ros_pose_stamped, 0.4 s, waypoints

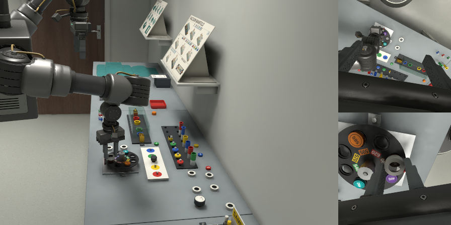R 415 -29 69, 0 0 -100, -99 -16 -1, 34. L 312 52 503, 0 0 -100, 0 100 0, 110. Base. Camera 88 -1243 808, 40 83 -39, 91 -41 7
right_pose: {position: {x: 0.4152, y: -0.0292, z: 0.0689}, orientation: {x: -0.762, y: 0.647, z: -0.001, w: 0.002}}
right_gripper: {position: 0.0339}
left_pose: {position: {x: 0.3124, y: 0.0520, z: 0.5030}, orientation: {x: 0.000, y: -1.000, z: 0.000, w: 0.000}}
left_gripper: {position: 0.1100}
base: {forward: 0.0000, left: 0.0000, turn_left: 0.000}

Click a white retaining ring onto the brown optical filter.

right_pose: {position: {x: 0.4149, y: -0.0292, z: 0.0504}, orientation: {x: -0.762, y: 0.647, z: 0.002, w: 0.004}}
right_gripper: {position: 0.0005}
left_pose: {position: {x: 0.3124, y: 0.0519, z: 0.5030}, orientation: {x: 0.000, y: -1.000, z: 0.000, w: 0.000}}
base: {forward: -0.0001, left: 0.0000, turn_left: 0.000}
